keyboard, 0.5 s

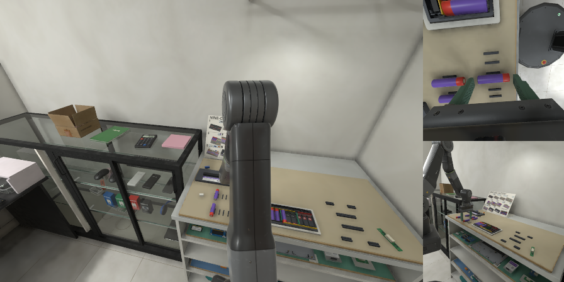R 129 663 499, 0 100 0, -22 0 -98, 77. Base. Camera 1552, 0 50 87, 100 0 0

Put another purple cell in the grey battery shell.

> d1 f1 x24
